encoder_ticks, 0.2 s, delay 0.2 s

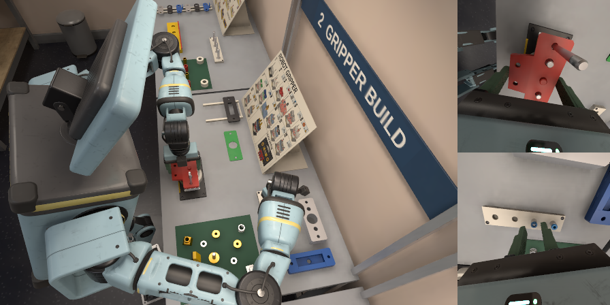R joints 103 43 -90 95 -96 86 -134, 522 -235 59, 0 0 -100, 10 -99 0, 29. L joints 118 21 -106 130 -94 75 4, 305 51 74, 0 -1 -100, 97 -25 0, 94. Torso joints 450. Base. Camera 204 -510 971, 26 51 -82, 91 -41 3
3223,2537,1028,3127,951,3021,526,29,3390,2288,841,3524,974,2899,2094,94,450,0,0,2048

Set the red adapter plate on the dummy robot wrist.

3223,2537,1028,3127,951,3021,526,29,3389,2288,840,3524,974,2899,2094,109,450,0,0,2048
